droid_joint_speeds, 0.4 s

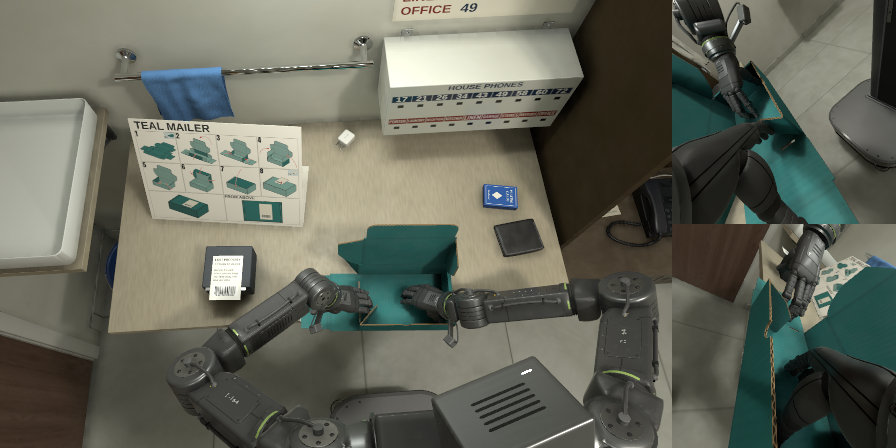R joints 62 38 -113 110 20 -37 53, 377 -47 816, -1 -3 -100, 59 81 -3, 81, tips 13 -11 103, 18 89 104, 4 90 105, -11 90 102, -23 87 86. L joints 39 51 -72 107 70 -57 -41, 382 158 839, 0 21 -98, -2 98 21, 81, tips 13 31 89, 17 -109 91, 3 -111 90, -10 -111 88, -26 -105 70. Torso joints 815. Base. Camera 110 182 2052, 39 -2 -92, -7 -100 -1

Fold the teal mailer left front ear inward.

[0.00, 0.00, 0.00, 0.00, 0.00, 0.00, 0.00, 0.00, 0.000, 0.000, 0.000, 0.000, 0.000, 0.000, -0.002, -0.001, 0.003, 0.000, 0.000, 0.000, 0.000, 0.000, 0.000, 0.05, -0.09, -0.07, 0.00, 0.04, -0.09, -0.22, 0.00, 0.000, 0.000, 0.000, 0.002, 0.000, -0.003, 0.000, 0.000, 0.000, 0.000, 0.000, 0.000, 0.000, 0.000, 0.000, 0.000, 0.000, 0.000, 0.000]
